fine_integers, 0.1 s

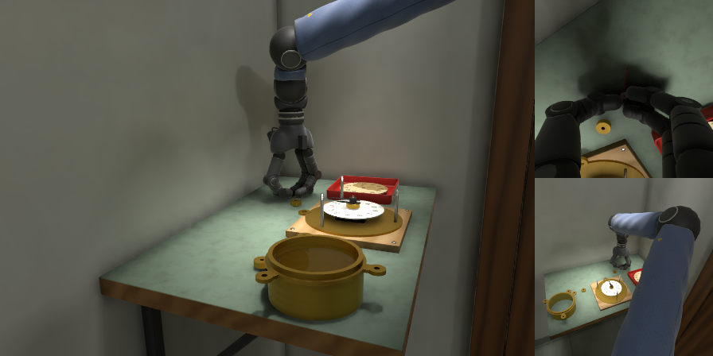R 908 17 6, 0 0 -100, 25 -97 0, 2, tips 0 -14 158, 15 13 160, -15 9 159. Base. Camera 41 374 279, 92 -31 -23, -33 -94 -3
90834,1728,557,-31143,-4028,39,231,0,-1393,15837,1517,1256,16034,-1517,920,15935,0,0,0

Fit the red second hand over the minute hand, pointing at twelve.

90779,1783,1498,-31140,-4034,47,0,0,-1190,15723,1517,991,15916,-1517,981,15924,-1,-5,-3
